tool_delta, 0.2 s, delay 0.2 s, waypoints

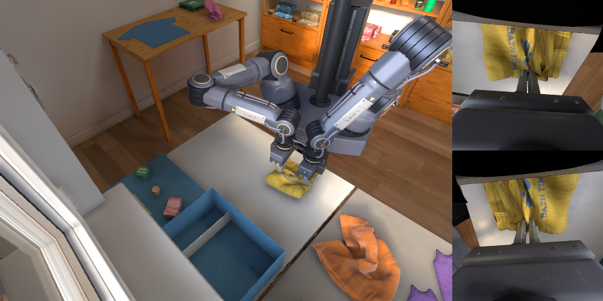R 159 780 642, 0 100 0, -60 0 -80, 6. L 241 780 579, 0 100 0, 61 0 80, 2. Base. Camera 814, -4 72 69, 100 6 0

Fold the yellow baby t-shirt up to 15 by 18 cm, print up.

R500500508499500500498 L500500506500500500499 B500500500
